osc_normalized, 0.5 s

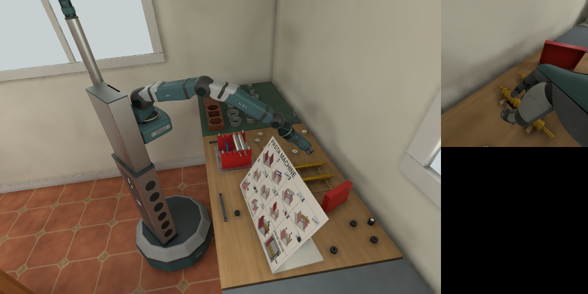R 506 -680 99, 60 -1 -80, -22 -96 -15, 17, tips 15 25 124, 15 70 125, 6 44 74. Base. Camera -400 -1064 865, 52 59 -62, 70 -71 -8

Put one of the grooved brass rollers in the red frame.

[-0.130, -0.221, -0.139, -0.001, -0.008, -0.084, 0.63, 0.000, 0.000, 0.000, 0.000, 0.000, 0.000, 0.000, 0.000, 0.000, 0.000, 0.000, 0.000]
